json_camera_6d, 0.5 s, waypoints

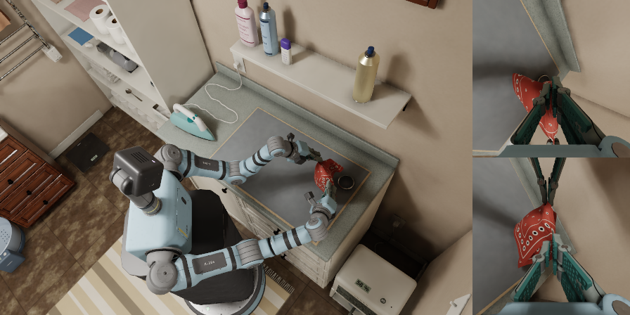R 358 117 1334, 39 -53 75, 57 -50 -65, 3. L 327 0 1411, 78 18 60, 59 -53 -61, 2. Camera 2319, -18 -49 -85
{"right": {"position": [0.358, 0.117, 1.334], "rotation": [-0.721, -0.684, -0.111, 0.574, -0.499, -0.649], "gripper": 0.003}, "left": {"position": [0.327, 0.000, 1.411], "rotation": [-0.209, -0.828, 0.520, 0.590, -0.531, -0.609], "gripper": 0.002}}

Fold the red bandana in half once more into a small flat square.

{"right": {"position": [0.359, 0.118, 1.333], "rotation": [-0.721, -0.684, -0.111, 0.574, -0.499, -0.649], "gripper": 0.006}, "left": {"position": [0.326, 0.000, 1.413], "rotation": [-0.209, -0.829, 0.520, 0.589, -0.531, -0.609], "gripper": 0.005}}
